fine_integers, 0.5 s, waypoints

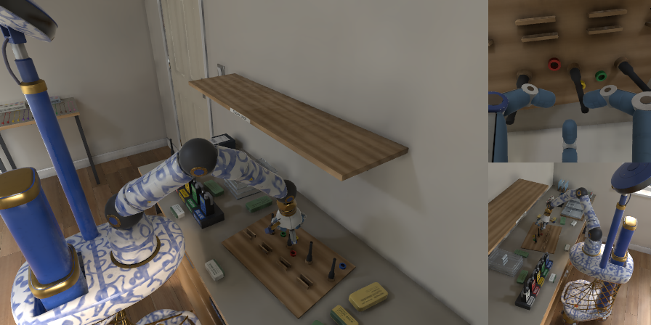R 578 -177 111, 28 14 -95, 42 87 25, 36, tips 0 -27 133, 22 13 132, -22 13 132. Base. Camera 14 -806 915, 43 74 -51, 86 -52 -2
57813,-17718,11051,6733,28016,2947,3645,0,-2687,13285,2227,1295,13249,-2248,1316,13248,0,0,0

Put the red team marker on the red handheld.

59107,-18500,4679,2154,28033,2420,3683,0,-2693,13287,2257,1302,13263,-2315,1249,13278,-7,-11,0
